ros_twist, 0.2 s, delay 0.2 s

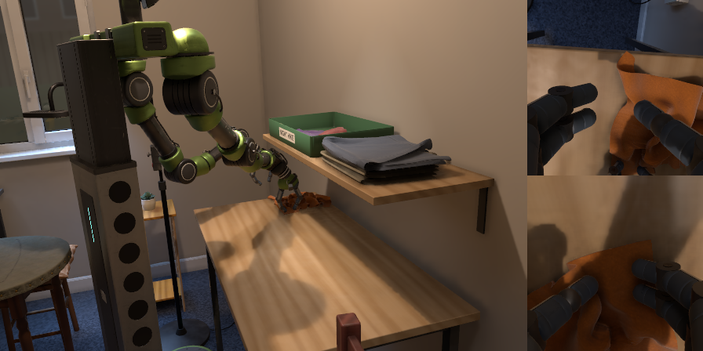R 668 91 18, 0 0 -100, -89 46 0, 28, tips 0 -23 145, 12 22 147, -12 22 147. L 682 283 101, 14 -6 -99, 92 -37 15, 30, tips 0 24 145, 12 -23 146, -12 -23 146. Base. Camera -491 -1297 670, 57 77 -27, 79 -61 -6

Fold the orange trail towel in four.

right_twist: {linear: {x: -0.021, y: 0.006, z: -0.005}, angular: {x: 0.00, y: 0.00, z: 0.00}}
right_gripper: {position: 0.021}
right_thumb: {thumb_x: 0.000, thumb_y: 0.032, thumb_z: -0.006}
right_index: {index_x: 0.000, index_y: -0.025, index_z: -0.007}
right_middle: {middle_x: 0.000, middle_y: -0.027, middle_z: -0.005}
left_twist: {linear: {x: 0.000, y: 0.000, z: 0.000}, angular: {x: 0.00, y: 0.00, z: 0.00}}
left_gripper: {position: 0.030}
left_thumb: {thumb_x: 0.000, thumb_y: 0.000, thumb_z: 0.000}
left_index: {index_x: 0.000, index_y: 0.000, index_z: 0.000}
left_middle: {middle_x: 0.000, middle_y: 0.000, middle_z: 0.000}
cmd_vel: {linear: {x: 0.000, y: 0.000}, angular: {z: 0.00}}
